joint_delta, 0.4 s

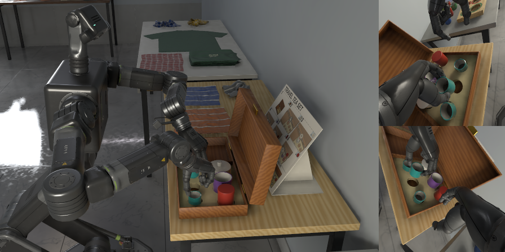R joints 30 83 -23 123 89 -59 -5, 399 -314 142, 0 0 -100, 77 64 0, 54, tips 15 12 124, 23 81 125, 7 81 125, -10 40 66, -22 39 60. L joints 82 8 -85 106 49 -73 54, 400 -141 110, 0 0 -100, -71 71 0, 38, tips 15 -20 124, 24 -73 125, 6 -74 125, -10 -42 56, -22 -41 51. Torso joints 249. Base. Camera 313 -1326 870, 6 89 -45, 100 -7 -1

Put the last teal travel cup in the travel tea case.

R500500500500500500500501t500500500i500500500m500501500r500500500l500500500 L469485477475459523505485t501481496i499510498m500510497r499501501l501501501 B500500500
